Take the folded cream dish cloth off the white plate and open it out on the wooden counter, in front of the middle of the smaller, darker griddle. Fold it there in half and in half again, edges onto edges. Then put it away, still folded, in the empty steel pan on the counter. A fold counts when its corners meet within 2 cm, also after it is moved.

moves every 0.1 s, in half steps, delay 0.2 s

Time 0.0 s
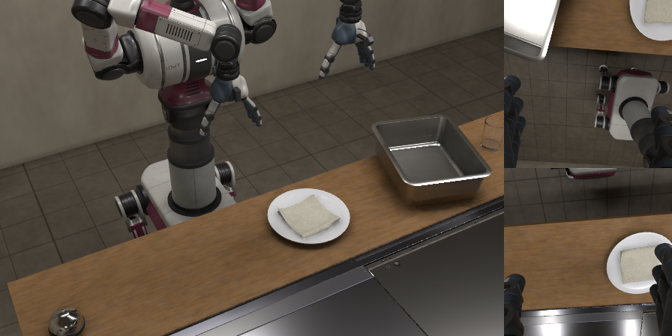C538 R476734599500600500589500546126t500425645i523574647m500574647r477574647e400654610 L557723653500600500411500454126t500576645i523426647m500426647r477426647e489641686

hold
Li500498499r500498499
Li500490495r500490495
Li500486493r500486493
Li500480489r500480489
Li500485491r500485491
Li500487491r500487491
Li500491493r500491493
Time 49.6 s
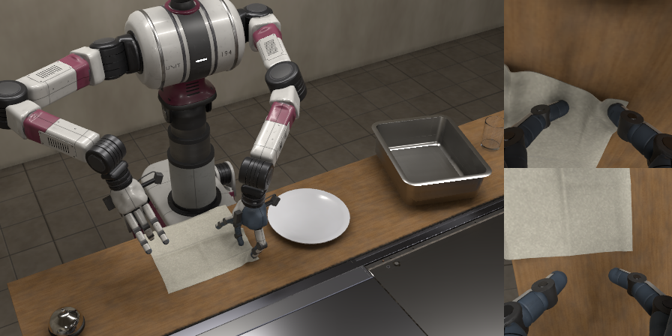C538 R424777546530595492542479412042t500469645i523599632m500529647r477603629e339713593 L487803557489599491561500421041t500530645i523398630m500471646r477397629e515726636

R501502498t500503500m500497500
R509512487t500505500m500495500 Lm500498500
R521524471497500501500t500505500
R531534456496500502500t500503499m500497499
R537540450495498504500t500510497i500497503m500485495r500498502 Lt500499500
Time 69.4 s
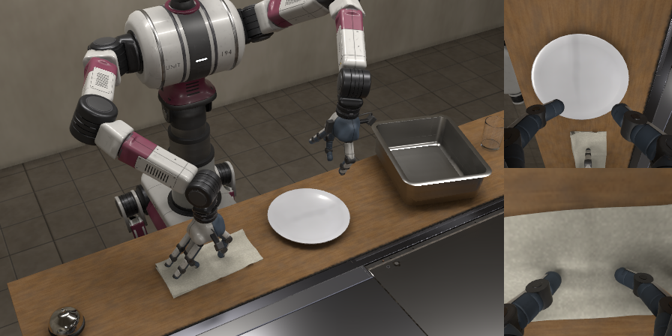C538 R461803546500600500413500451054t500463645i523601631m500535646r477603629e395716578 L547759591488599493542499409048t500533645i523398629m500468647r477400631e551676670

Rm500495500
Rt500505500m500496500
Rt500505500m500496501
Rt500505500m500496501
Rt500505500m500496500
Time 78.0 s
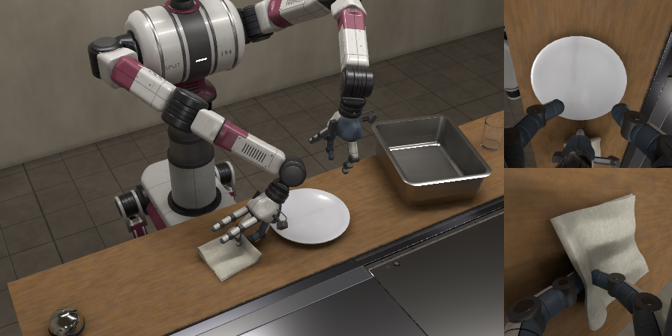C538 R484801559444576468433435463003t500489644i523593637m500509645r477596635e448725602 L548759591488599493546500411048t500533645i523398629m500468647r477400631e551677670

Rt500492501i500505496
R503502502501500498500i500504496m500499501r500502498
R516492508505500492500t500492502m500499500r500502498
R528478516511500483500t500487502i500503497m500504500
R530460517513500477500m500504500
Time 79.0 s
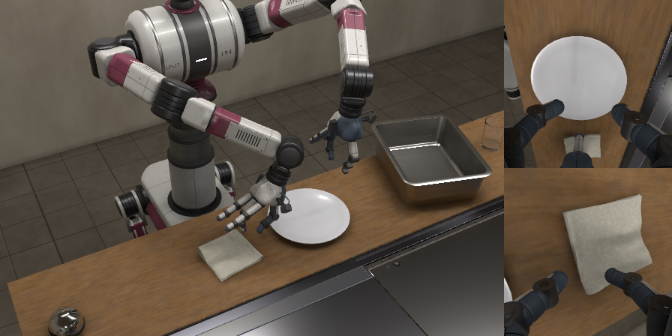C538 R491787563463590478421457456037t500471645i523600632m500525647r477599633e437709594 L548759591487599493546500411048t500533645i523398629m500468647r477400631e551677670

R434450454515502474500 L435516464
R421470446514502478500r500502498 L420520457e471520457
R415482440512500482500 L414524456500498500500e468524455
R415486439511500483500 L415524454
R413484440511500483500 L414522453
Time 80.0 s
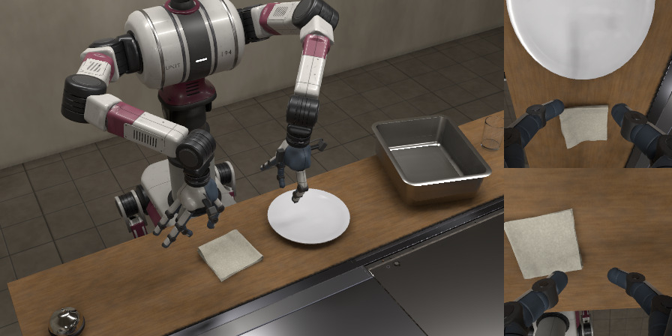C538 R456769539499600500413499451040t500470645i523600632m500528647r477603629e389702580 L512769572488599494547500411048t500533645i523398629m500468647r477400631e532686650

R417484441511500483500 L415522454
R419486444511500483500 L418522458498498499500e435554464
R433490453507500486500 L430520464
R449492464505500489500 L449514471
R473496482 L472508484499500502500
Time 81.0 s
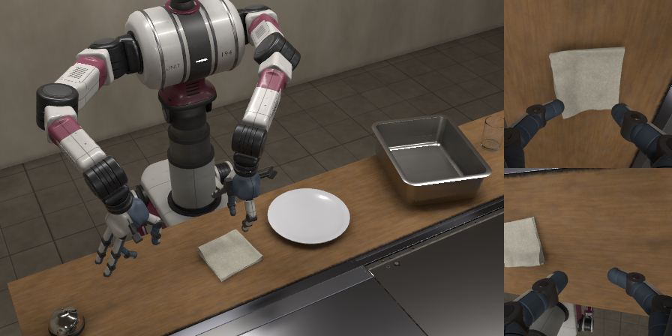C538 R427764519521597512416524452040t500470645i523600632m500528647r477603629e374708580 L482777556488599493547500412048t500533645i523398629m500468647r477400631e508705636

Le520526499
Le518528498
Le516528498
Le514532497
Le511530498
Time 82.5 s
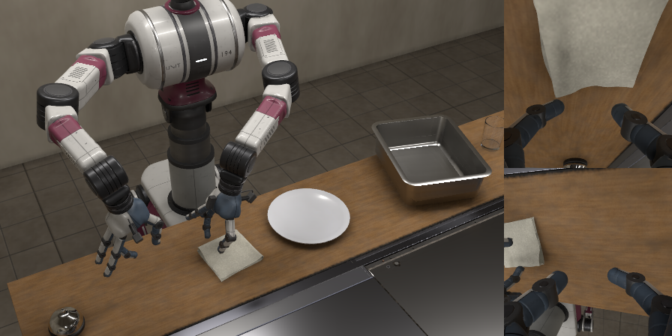C538 R427764518521597511416524452040t500470645i523600632m500528647r477603629e374708580 L465790548471593477556497417048t500533645i523398629m500468647r477400631e511726635

L498538499
L501534498
L500526500
L500512500
L500494500
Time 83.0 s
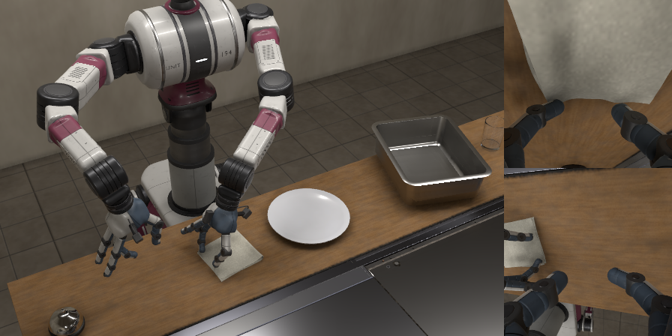C538 R427764518521597512416524452040t500470645i523600632m500528647r477603629e374708580 L462801547468591474557497418048t500533645i523398629m500468647r477400631e507733635

L500474500
L506460502
L514454504
L528464509502500501500
L542480513503500502500
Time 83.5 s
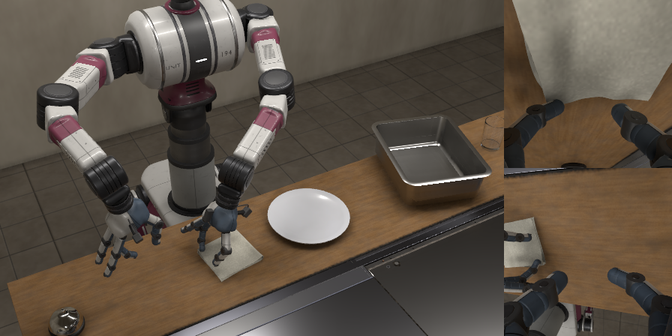C538 R427764518521597512416524452040t500470645i523600632m500528647r477603629e374708580 L463797547468591474557497418048t500533645i523398629m500468647r477400631e509731635

L548492517503500502500
L547496516503500502500
L536496511
L516498505502500501500
hold
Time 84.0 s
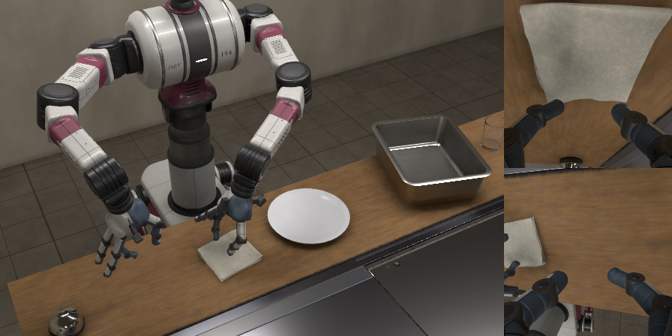C538 R427764519521597512416524452040t500470645i523600632m500528647r477603629e374708580 L473792550467591476557499418048t500533645i523398629m500468647r477400631e521727637

hold
hold
L498518499507500490500
L499534497514500483500
L497538498512500482500
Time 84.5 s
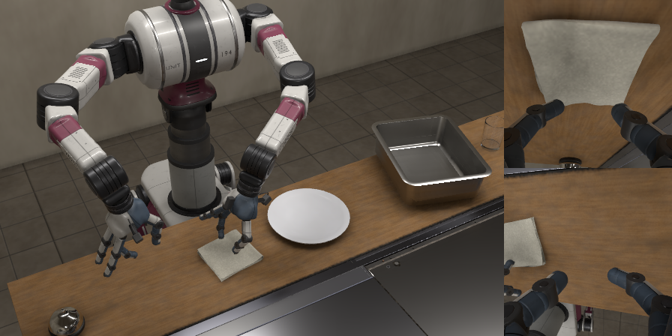C538 R427764518521597512416524452040t500470645i523600632m500528647r477603629e374708580 L475792551467591477557500418048t500533645i523398629m500468647r477400631e523727638

L498536499508500488500
L500534500
L500528500
L500516500
hold
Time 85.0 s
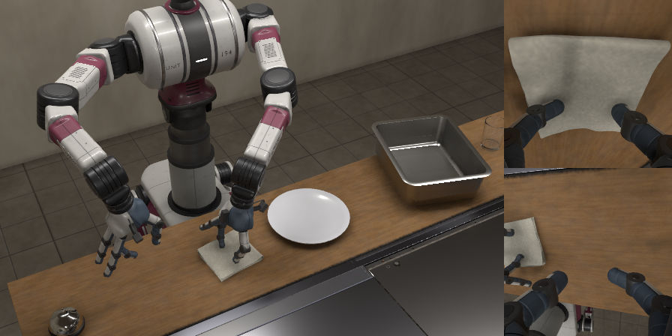C538 R427764519521597511416524452040t500470645i523600632m500528647r477603629e374708580 L475801551477596485557500418048t500533645i523398629m500468647r477400631e510731635

L500504500t500496500m500504500r500498498
Lm500505500
Lt500496500
Lt500495500m500505500
Lm500505500
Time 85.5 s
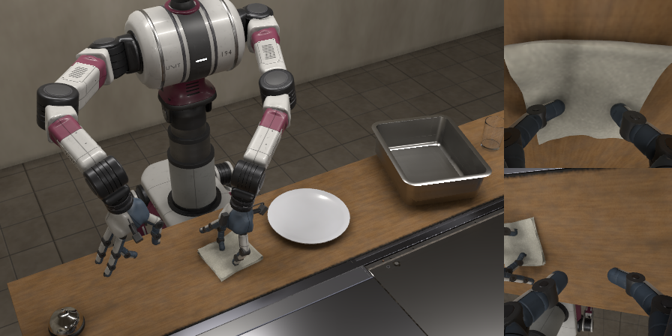C538 R427764519521597512416524452040t500470645i523600632m500528647r477603629e374708580 L475803551477596484557500418043t500531645i523398629m500470647r477400632e509732635

Lt500496500m500505500
Lt500496500m500505500
Lt500496500m500505500
Lt500496500m500505500
Lt500496500m500505500
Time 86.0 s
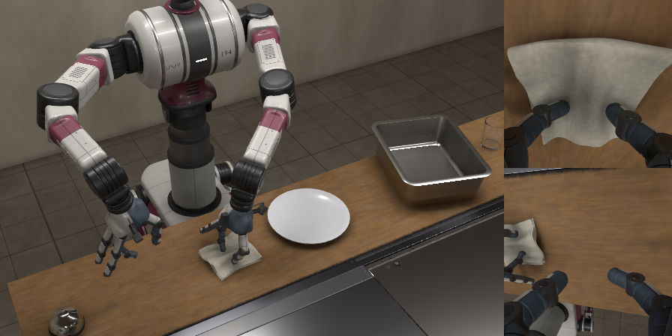C538 R427764519521597512416524452040t500470645i523600632m500528647r477603629e374708580 L475803551477596484557500418035t500527645i523398629m500474646r477401632e509732635

Lt500496500m500504500
Lt500496500m500504500
Lt500496500m500504500
Lt500496500m500504500
Lt500496500m500504500
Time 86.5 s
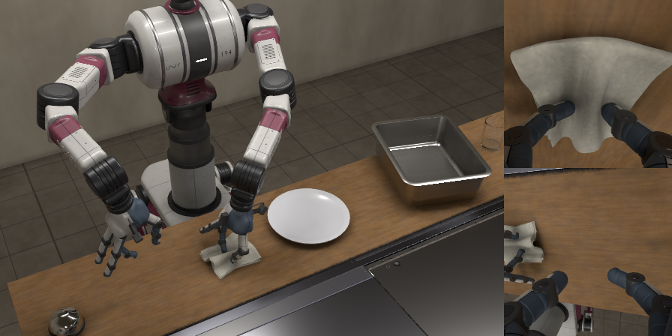C538 R427764519521597512416524452040t500470645i523600632m500528647r477603629e374708580 L475803551477596484557500418025t500522645i523398629m500480646r477401632e509732635

Lt500496500m500504500
Lt500496500m500504500
Lt500496500m500504500
Lt500496500m500504500
Lt500496500m500504500
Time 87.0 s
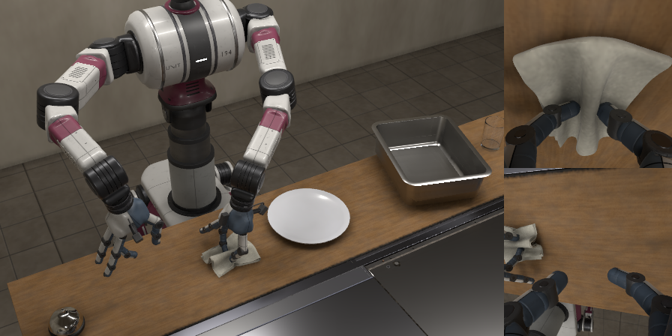C538 R427764519521597512416524452040t500470645i523600632m500528647r477603629e374708580 L475803551477596484557500418014t500517645i523398629m500485646r477401632e509732635

Lt500496500m500504500
Lt500496500m500504500
Lt500496500m500504500
Lt500495500m500505500
Lt500497500m500506500
Lt500494498m500509497
Lt500484492i500504503m500524487r500500499
Lt500475486i500506505m500535477r500503502
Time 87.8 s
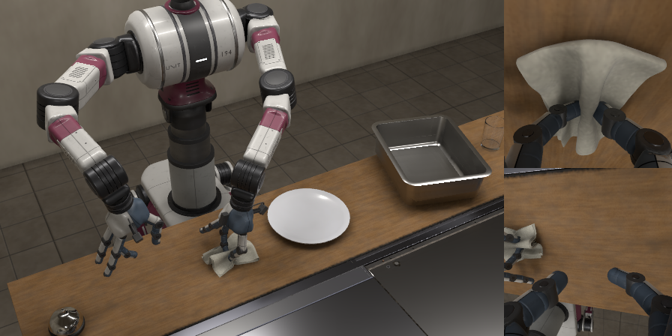C538 R427764519521597511416524452040t500470645i523600632m500528647r477603629e374708580 L475802551477596484557500418006t500513646i523398629m500489648r477401632e509732635

Lt500473485i500506505m500536475r500505504
Li500506505r500505504
Li500506505r500503502
Li500507505r500502501
Li500507504r500502501
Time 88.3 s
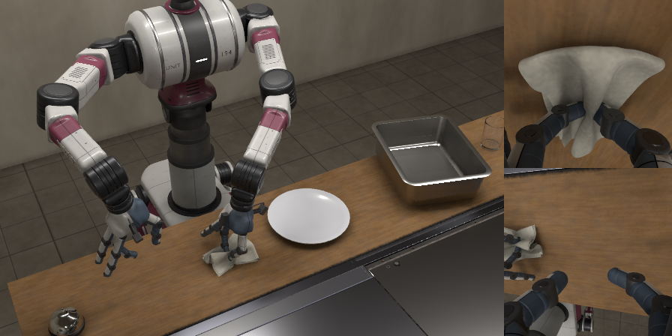C538 R427764519521597512416524452040t500470645i523600632m500528647r477603629e374708580 L475803551477596484557500418002t500511645i523404635m500492646r477408638e509732635

Li500504503r500504502
Li500505503r500505503
Li500505503r500505503
Li500502501r500505503
L502502501i500502501
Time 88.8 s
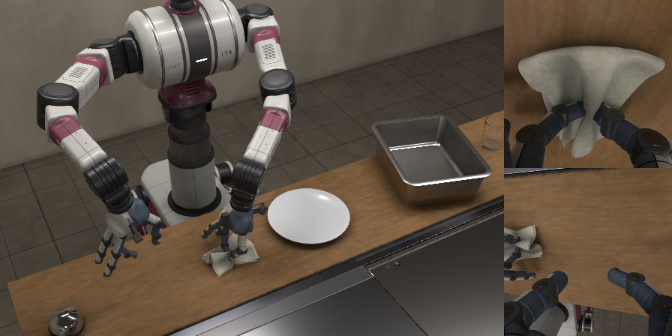C538 R427764519521597512416524452040t500470645i523600632m500528647r477603629e374708580 L475803551477596484557500418002t500511645i523413641m500492646r477414641e509732635

L503486502i500502501
L507468504
L510452507i500502501
L513444506i500502501
L512442508
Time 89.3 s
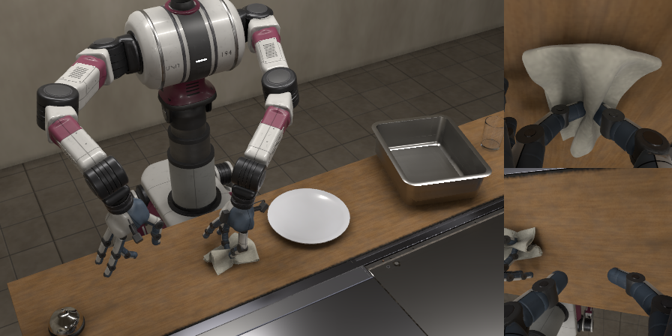C538 R427764518521597512416524452040t500470645i523600632m500528647r477603629e374708580 L476798551477596484557500418002t500511645i523417643m500492646r477418644e514728636

L511444505
L511450505i500501500
L508458505
L505476503i500502500
L502492501i500503501
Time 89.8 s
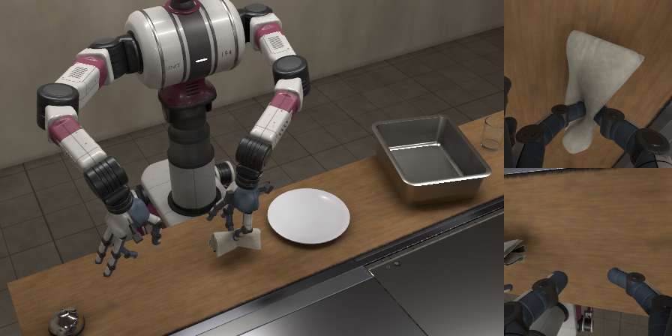C538 R427764518521597512416524452040t500470645i523600632m500528647r477603629e374708580 L479785553477596484557500418002t500511645i523419644m500492646r477418644e519721636

hold
hold
L500500500
hold
hold
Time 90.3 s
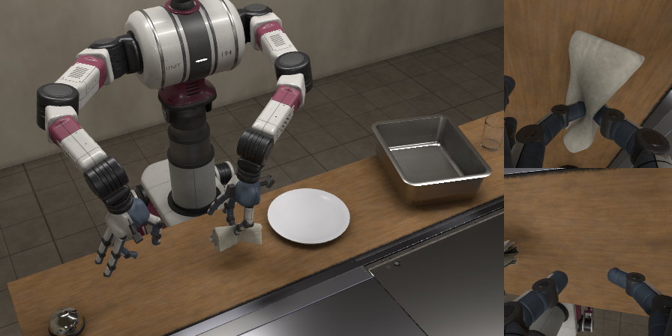C538 R427764519521597512416524452040t500470645i523600632m500528647r477603629e374708580 L479782553477596484557500418002t500511645i523422645m500492646r477418644e520719637

hold
hold
hold
L523492513500502500500
L548482529501504498500
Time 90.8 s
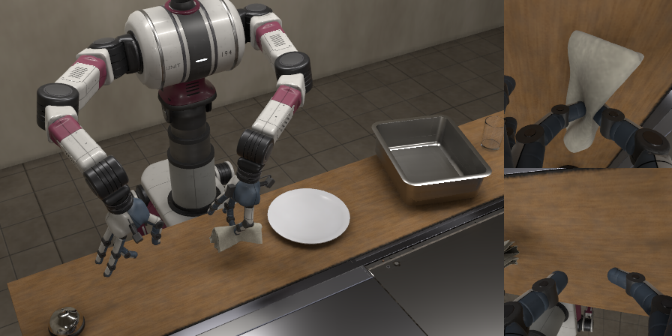C538 R427764519521597512416524452040t500470645i523600632m500528647r477603629e374708580 L479782553477596484557500418002t500511645i523422645m500492646r477418644e520719637

L572472543501506498500
L584468550503508499500
L590466552504508498500
L592466553506508499500
L592464556506508499500
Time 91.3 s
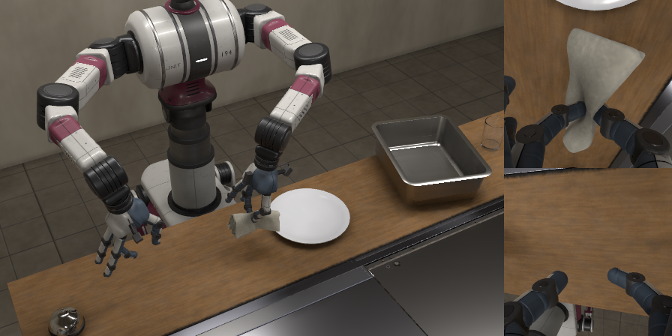C538 R427764519521597512416524452040t500470645i523600632m500528647r477603629e374708580 L495776563478597486553500415002t500511645i523422645m500492646r477418644e540713646

L592464556504508498500
L592466553504508498500
L592468553504510498500
L592468556504510498500
L592472556504508498500
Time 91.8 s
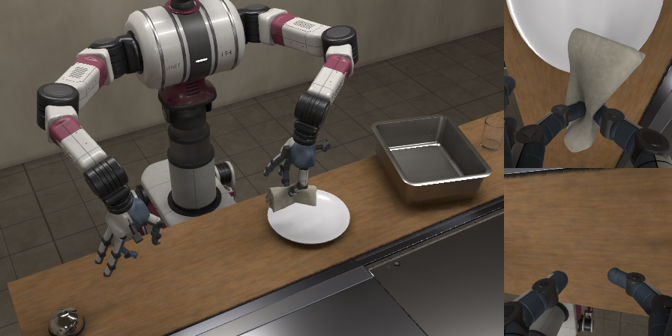C538 R427764519521597512416524452040t500470645i523600632m500528647r477603629e374708580 L520767577479597490547501412002t500511645i523422645m500492646r477418644e557708661

L592476556506508499500
L594480554506508499500
L595484555504508498500
L595488555504508498500
L594490557504510498500
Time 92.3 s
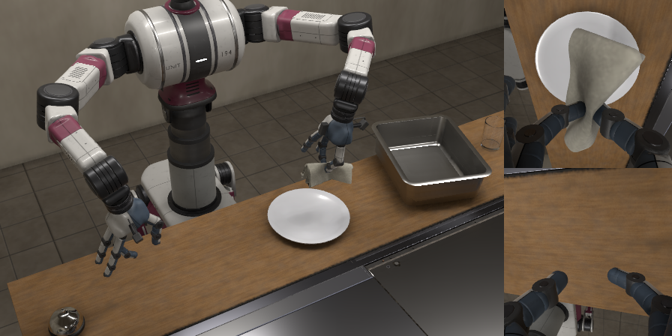C538 R427764518521597512416524452040t500470645i523600632m500528647r477603629e374708580 L542760591479598495540503409001t500511645i523422645m500492646r477418644e566706673

L594494557504510498500
L597498557505508496500
L597500557505508496500
L595498555504508498500
L594500557504508498500
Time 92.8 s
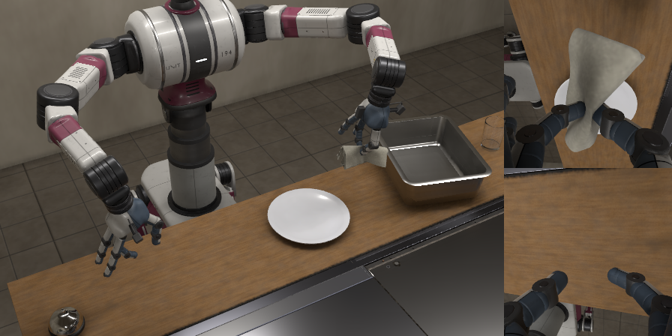C538 R427764519521597512416524452040t500470645i523600632m500528647r477603629e374708580 L568758606481598499533505406001t500511645i523422645m500492646r477418644e573705686

L594500557503508495500
L595500555503508495500e509512523
L592504553504508498500e506512513
L587512553504506498500
L579518547502504497500
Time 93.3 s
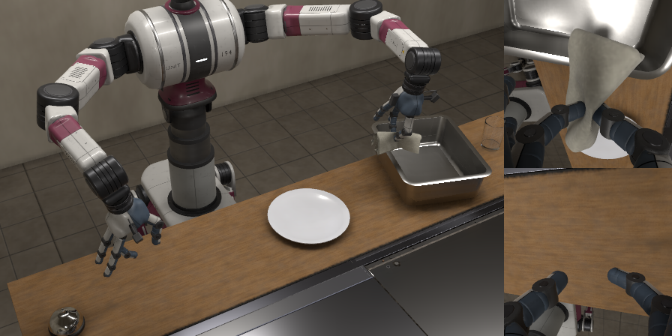C538 R427764519521597512416524452040t500470645i523600632m500528647r477603629e374708580 L594758622483599503525507404001t500511645i523422645m500492646r477418644e577707694

L572524543
L564526537
L551522531
L530514517
hold
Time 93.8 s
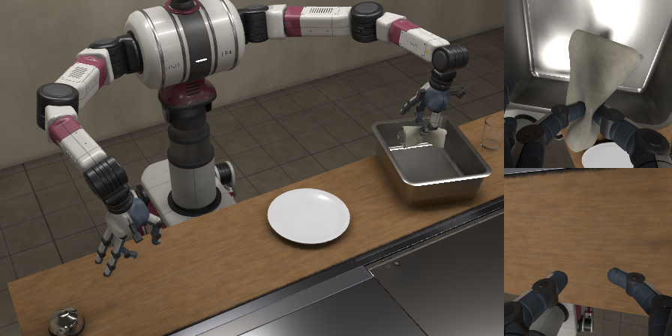C538 R427764519521597511416524452040t500470645i523600632m500528647r477603629e374708580 L614763634484599505522508403001t500511645i523422645m500492646r477418644e578710696

L500500500
hold
hold
hold
L500500500500502500500
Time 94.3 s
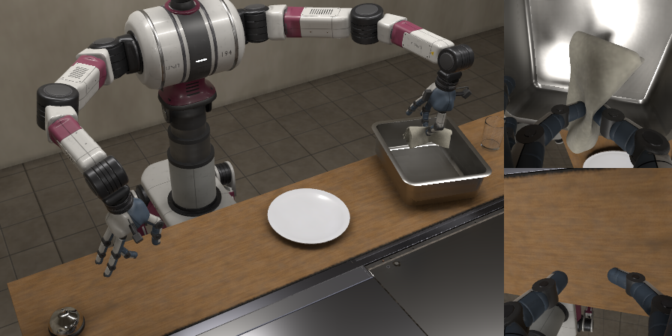C538 R427764518521597512416524452040t500470645i523600632m500528647r477603629e374708580 L618765636485599505523508403001t500511645i523422645m500492646r477418644e578710696

hold
hold
L500524500
L500550500
L500570500
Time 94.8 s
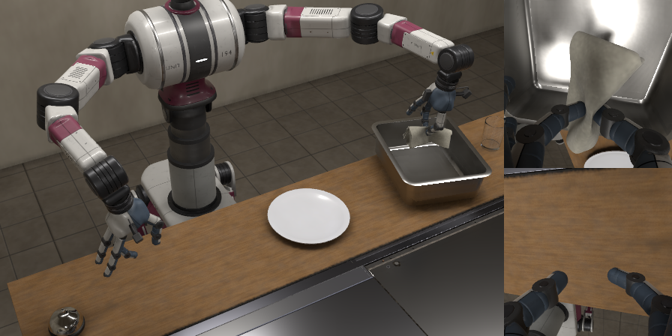C538 R427764519521597512416524452040t500470645i523600632m500528647r477603629e374708580 L618765636485599505522508403001t500511645i523422645m500492646r477418644e578711696

L500578500
L500580500
L500578500
L500566500
L500554500497500501500
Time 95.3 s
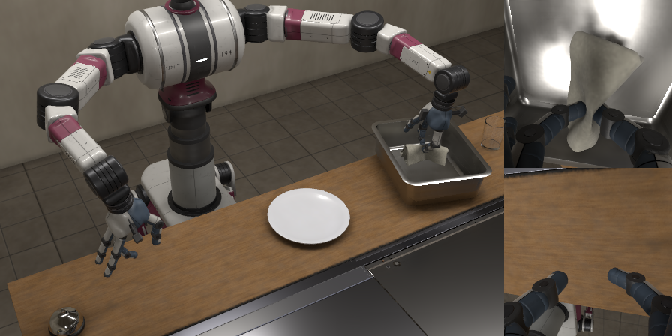C538 R427764519521597512416524452040t500470645i523600632m500528647r477603629e374708580 L618782636485599505522509403001t500511645i523422645m500492646r477418644e578718695

L500542500496500499500
L500536500
L500534500497500498500
L500532500
L500518500
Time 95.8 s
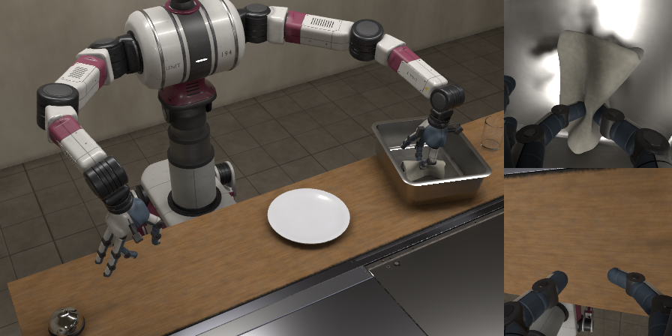C538 R427764519521597511416524452040t500470645i523600632m500528647r477603629e374708580 L618796636485599504522507403001t500511645i523422645m500492646r477418644e578724695

L500506500
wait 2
Lt500478488i500498499m500532480r500498499
Lt500495495i500489494m500512492r500490494
Lt500515500i500482490m500486500r500488492
Lt500522500i500483489m500476500r500484488
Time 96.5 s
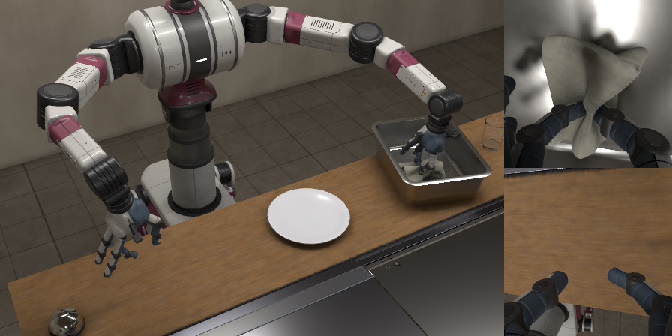C538 R427764519521597512416524452040t500470645i523600632m500528647r477603629e374708580 L618801636485599502522506403002t500511645i523422645m500492646r477418644e578726695

Lt500524501i500487491m500473502r500487490
Lt500515501i500491493m500484501
Lm500495500
Lt500504500
L500490500
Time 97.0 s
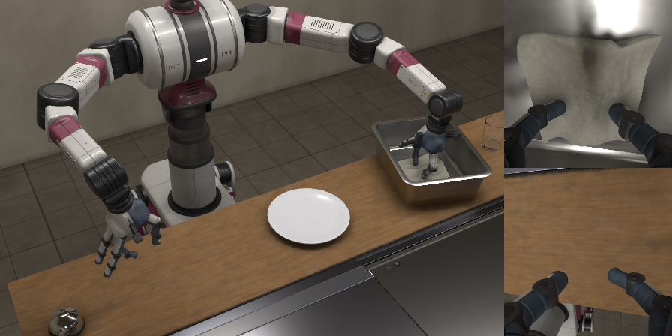C538 R427764519521597512416524452040t500470645i523600632m500528647r477603629e374708580 L618801636485599502522506403047t500532645i523400631m500468647r477398630e578726695

L500472500
L500454500498500499500m500499500
L500446500t500499500
L500436500498500496500
L497422501498500489500
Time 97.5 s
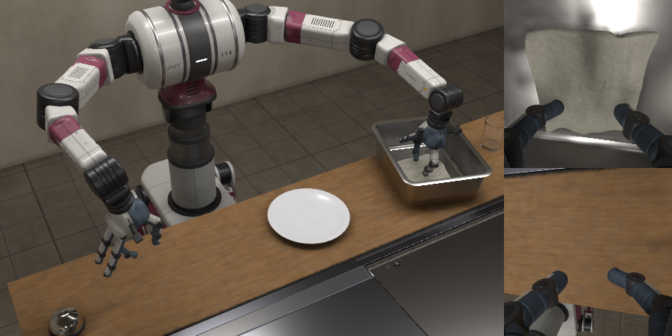C538 R427764518521597512416524452040t500470645i523600632m500528647r477603629e374708580 L618794636486599502522505403051t500536645i523398629m500467646r477397629e579722698

L501412503498500484500
L507410504499500483500
L515412503499500483500
L524414504502500482500
L527424506504500483500e497478498
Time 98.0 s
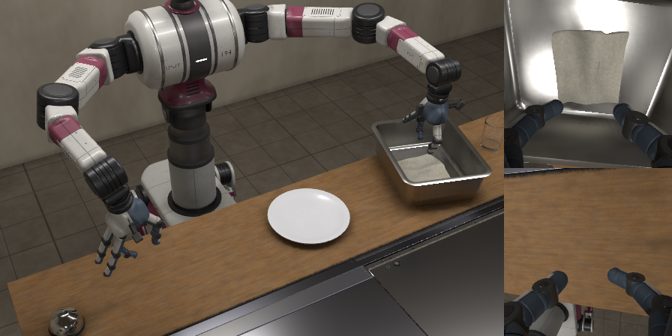C538 R427764519521597512416524452040t500470645i523600632m500528647r477603629e374708580 L619774637496600500522501402050t500535645i523398629m500467646r477397629e580713705

L523438505504500486500e496482495
L517460504504500491500
L509480501
hold
hold
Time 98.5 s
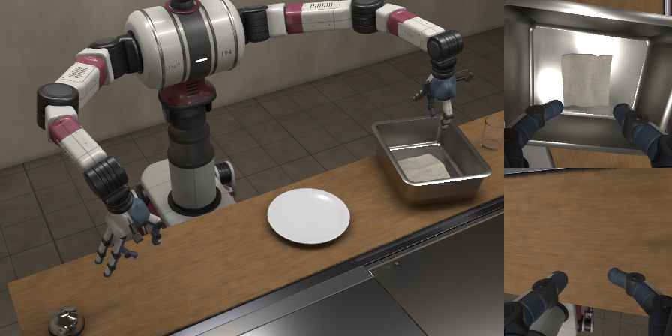C538 R427764519521597512416524452040t500470645i523600632m500528647r477603629e374708580 L625756638510599502522500402050t500535645i523398629m500467646r477397629e579706705

L492504526494500498500
L484504554488500497500
L479504579482500495500
L474506591480500494500
L471508596480500494500
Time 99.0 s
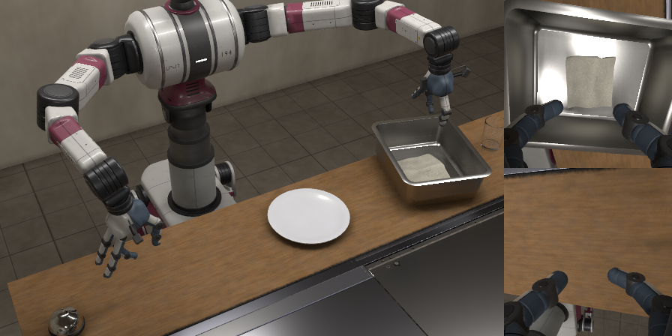C538 R427764519521597512416524452040t500470645i523600632m500528647r477603629e374708580 L623756645512599497522494403050t500535645i523398629m500467646r477397629e581709722

L472506597479500496500
L472506597481500497500
L471508598481500497500
L472510597480500494500
L475508593480500494500
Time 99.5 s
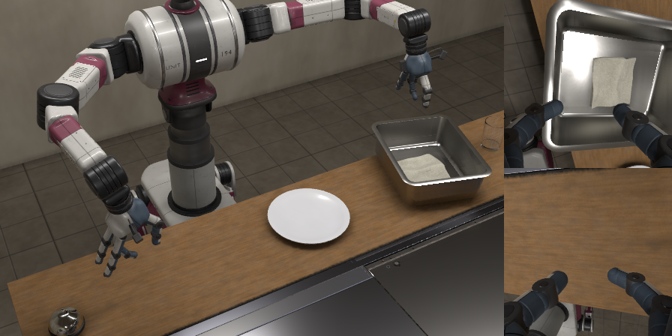C538 R427764519521597512416524452040t500470645i523600632m500528647r477603629e374708580 L616758670518596478521474406050t500535645i523398629m500467646r477397629e573721757

L476506580483500496500
L481506562488500497500e447534559
L490504534e470516531
L497502512499500502500e493502507
Le501500498
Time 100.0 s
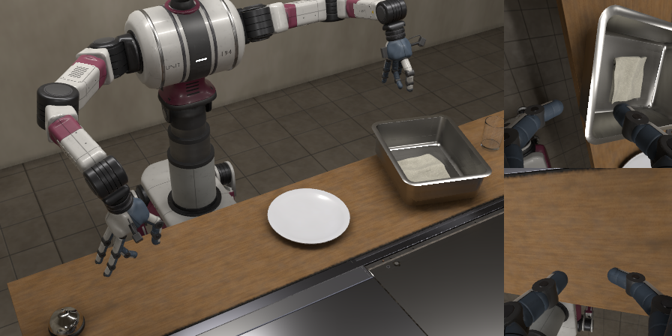C538 R427764518521597512416524452040t500470645i523600632m500528647r477603629e374707580 L610759691523590464520459411050t500535645i523398629m500467646r477397629e558733777

hold
L500498500
hold
hold
hold
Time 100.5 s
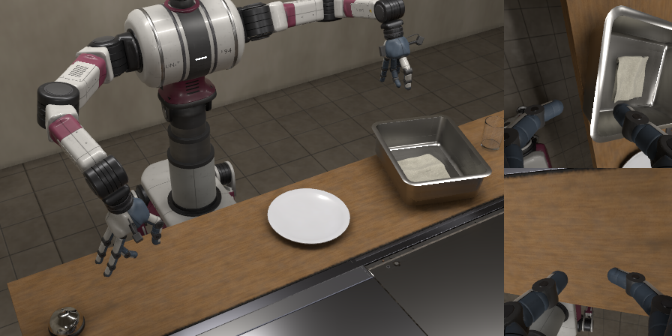C538 R427764519521597511416524452040t500470645i523600632m500528647r477603629e374707580 L610759691522590464520459411050t500535645i523398629m500467646r477397629e558733777

hold
hold
hold
hold
hold
